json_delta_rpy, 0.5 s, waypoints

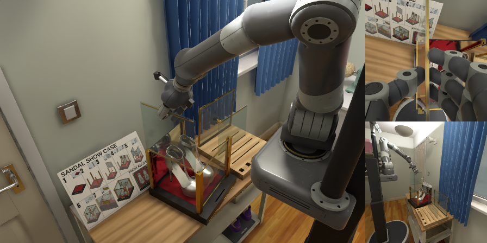R 525 126 1249, 51 -7 -86, 4 -99 10, 0, tips 0 -12 175, 30 10 178, 0 10 178, -30 9 178. Base. Camera -90 733 1814, 54 -61 -57, -77 -64 -4

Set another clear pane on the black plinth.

{"arm": {"position": {"x": -0.9, "y": -16.7, "z": -9.6}, "rotation": {"roll": -0.3, "pitch": -0.4, "yaw": 0.5}, "thumb": {"thumb_x": 0.0, "thumb_y": 19.0, "thumb_z": -9.1}, "index": {"index_x": 0.0, "index_y": -10.4, "index_z": -4.2}, "middle": {"middle_x": 0.0, "middle_y": -10.4, "middle_z": -4.3}, "ring": {"ring_x": 0.0, "ring_y": -11.4, "ring_z": -4.9}}, "base": {"forward": 0.1, "left": 0.0, "turn_left": 0.0}}
